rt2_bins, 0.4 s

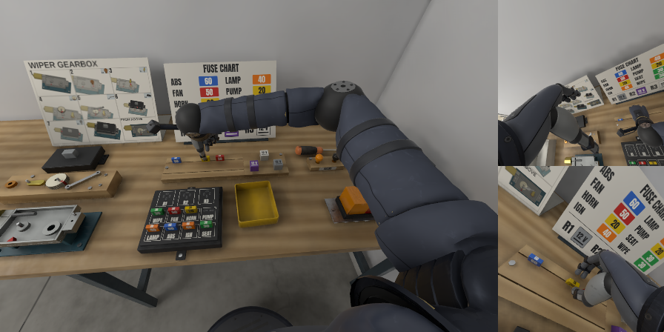R 626 -50 62, 0 -1 -100, 96 -27 0, 25, tips 15 27 124, 24 66 125, 7 67 125, -10 41 65, -21 40 59. L 588 60 523, 0 0 -100, -100 0 0, 96, tips 15 12 123, 21 -106 124, 4 -106 125, -13 -107 122, -28 -104 102. Base. Head -20 47. Camera 126 -27 508, 64 -23 -73, -34 -94 0

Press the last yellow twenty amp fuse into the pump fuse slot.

0 128 128 125 128 128 128 194 128 130 128 128 126 128 128 126 128 128 127 128 128 127 129 128 128 128 128 128 128 0 128 128 128 128 128 128 128 128 128 128 128 128 128 128 128 128 128 128 128 128
